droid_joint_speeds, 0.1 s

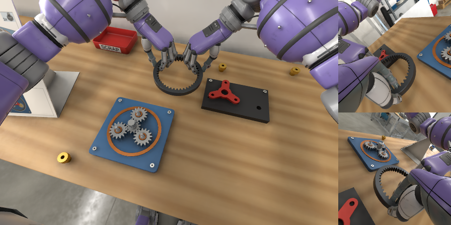R joints 100 14 -64 65 99 -87 -70, 534 21 70, 0 0 -100, -43 90 0, 10, tips 15 34 124, 19 58 125, 3 60 125, -13 66 121. L joints 89 40 -51 82 99 -90 -66, 519 150 71, 0 0 -100, 21 98 0, 10, tips 15 -34 124, 21 -59 126, 4 -60 125, -12 -66 121. Torso joints 397. Base. Head 15 60. Camera 163 18 419, 48 13 -86, 26 -96 0

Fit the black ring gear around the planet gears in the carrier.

[-0.08, 0.21, 0.06, 0.89, -0.02, 0.11, 0.76, 1.00, 0.000, 0.000, 0.000, 0.000, 0.000, 0.000, 0.000, 0.000, 0.000, 0.000, 0.000, 0.000, -0.02, 0.29, 0.13, 0.47, 0.25, -0.24, 0.25, 1.00, 0.000, 0.000, 0.000, 0.000, 0.000, 0.000, 0.000, 0.000, 0.000, 0.000, 0.000, 0.000, 0.000, 0.000, 0.000, 0.00, 0.00, 0.00]
